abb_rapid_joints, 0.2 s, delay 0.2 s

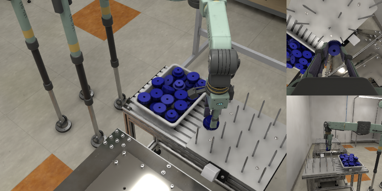R joints -7 94 90 77 86 91 83, 745 -317 165, 0 0 -100, 46 -89 0, 34. Torso joints 541. Base. Camera 834 -974 1016, -30 59 -75, 91 40 -4
MoveAbsJ [-7.1,94.0,89.7,76.8,86.4,91.0,83.2], vmax, fine, tool0;
g_MoveTo 33.9;
Set_torso [540.7];
Set_base [0.0,0.0,0.0];

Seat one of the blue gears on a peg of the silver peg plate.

MoveAbsJ [-7.1,93.7,89.8,82.5,86.1,90.7,79.4], vmax, fine, tool0;
g_MoveTo 0.0;
Set_base [-0.1,0.0,0.0];
